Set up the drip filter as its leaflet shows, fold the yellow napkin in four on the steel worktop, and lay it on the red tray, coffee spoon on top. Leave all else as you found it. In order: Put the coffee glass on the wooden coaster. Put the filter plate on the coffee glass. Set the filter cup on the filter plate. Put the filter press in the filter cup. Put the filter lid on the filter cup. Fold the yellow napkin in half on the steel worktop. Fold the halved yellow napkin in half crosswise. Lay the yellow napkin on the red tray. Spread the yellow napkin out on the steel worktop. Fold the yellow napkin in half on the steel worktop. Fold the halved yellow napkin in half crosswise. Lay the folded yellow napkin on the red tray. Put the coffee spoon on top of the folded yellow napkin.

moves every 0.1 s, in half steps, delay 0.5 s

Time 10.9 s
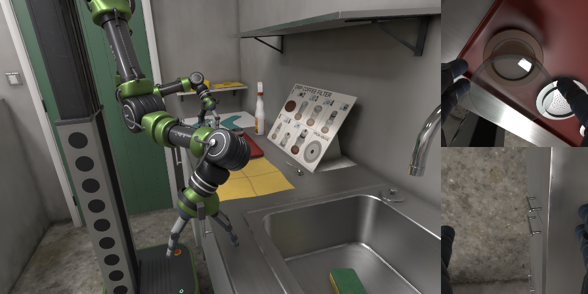C521 R486607362500600500597500524126t500425646i512574647m488574647e444543429 L483597567500600500572500431099t500558646i512441647m488442647e388547553

L500434481
L504422459
L511432423
L515458395
L519500381
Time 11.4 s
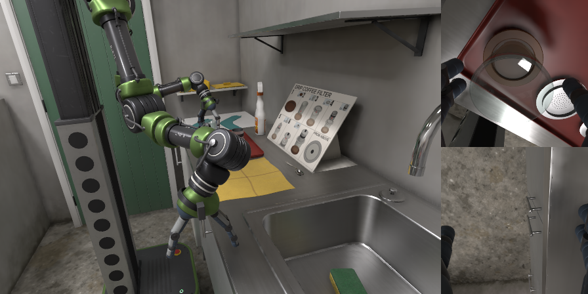C521 R486607362500600500597500524126t500425646i512574647m488574647e444543429 L483595567500600500572500431105t500561645i512440646m488440647e389547553

L517540388501500502500
L513578414
L507600443
L502596472
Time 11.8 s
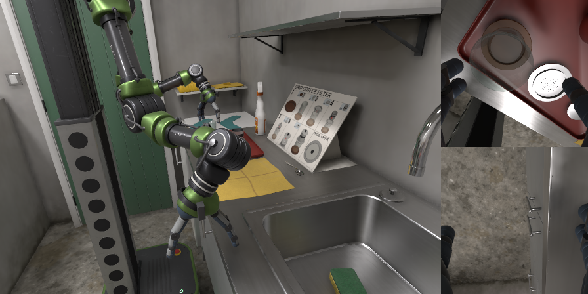C521 R486607362500600500597500524126t500425646i512574647m488574647e444543429 L484585561500600501572500431105t500561645i512440646m488440647e389547554

L499578490
L497548497
hold
hold
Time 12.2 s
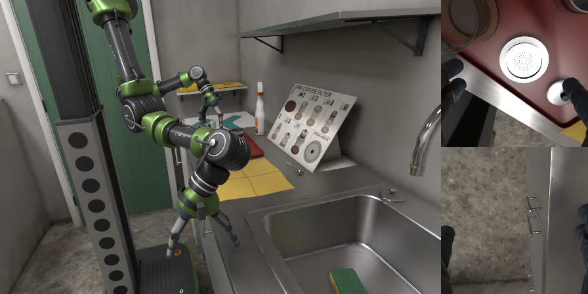C521 R486607362500600500597500524126t500425646i512574647m488574647e444543429 L488589543499600501572502431105t500561645i512440646m488440647e390547557

hold
hold
L497514503
L497530503
